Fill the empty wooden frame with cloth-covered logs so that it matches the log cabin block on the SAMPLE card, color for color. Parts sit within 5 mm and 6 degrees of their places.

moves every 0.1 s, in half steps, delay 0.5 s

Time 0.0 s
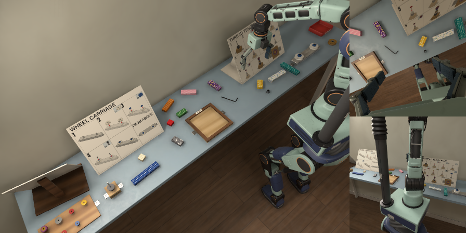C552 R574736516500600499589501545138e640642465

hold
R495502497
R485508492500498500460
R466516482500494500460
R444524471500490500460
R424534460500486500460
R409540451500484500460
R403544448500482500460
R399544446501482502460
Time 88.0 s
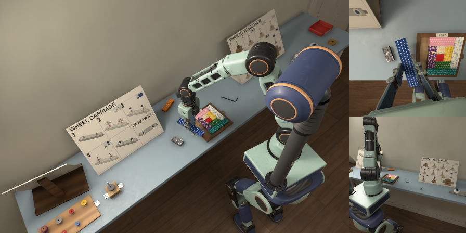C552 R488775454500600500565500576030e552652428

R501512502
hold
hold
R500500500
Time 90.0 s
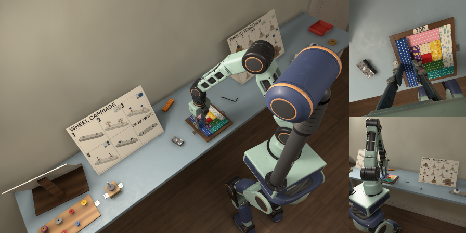C552 R499789463501600499580500560030e550655435

R500502497
hold
hold
R500500500500500500510
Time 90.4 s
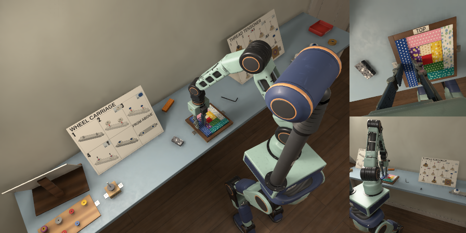C552 R499790464502600496580501560030e549656436

R500502500
hold
hold
hold
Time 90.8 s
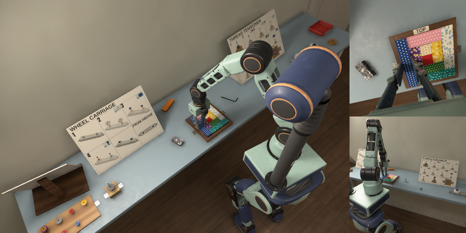C552 R499790463500600499580500560030e550656435

R500492500
R502482499
R503460500
R508436501
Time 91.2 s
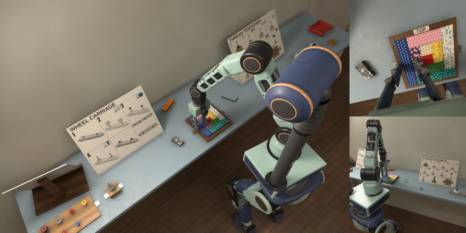C552 R499790463500600499580500560041e550656435

R517418501
R528416499
R534426500
R534442500502500499500
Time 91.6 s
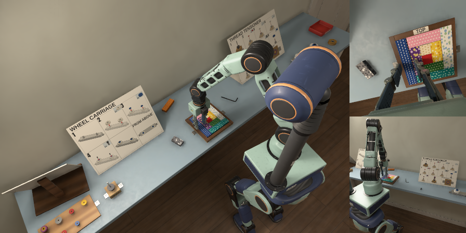C552 R499787463500600499580500560041e552654433

R526466499
R516482500
R507492502499500498500
hold
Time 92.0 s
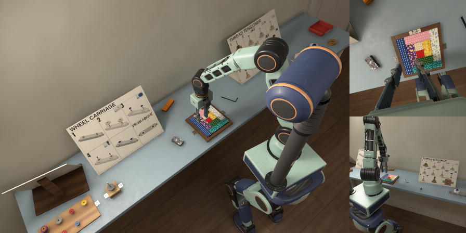C552 R503772463500600499580501560041e561648428

hold
hold
hold
hold
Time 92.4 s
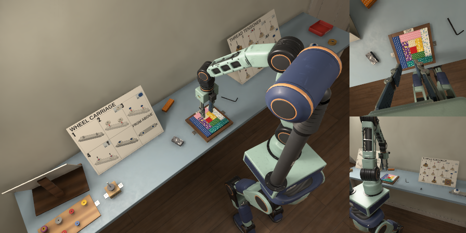C552 R509763463500600500580500560041e569645423

hold
hold
hold
hold
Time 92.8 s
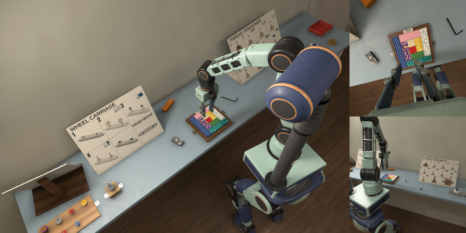C552 R509763463500600500580500560041e569645423

hold
hold
hold
hold
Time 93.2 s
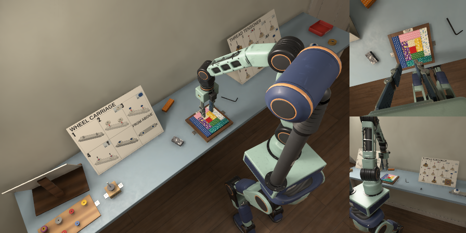C552 R509763463500600500580500560041e569645423

hold
hold
hold
hold
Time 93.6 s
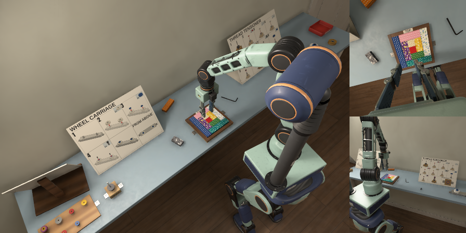C552 R509763463500600500580500560041e569645423

done
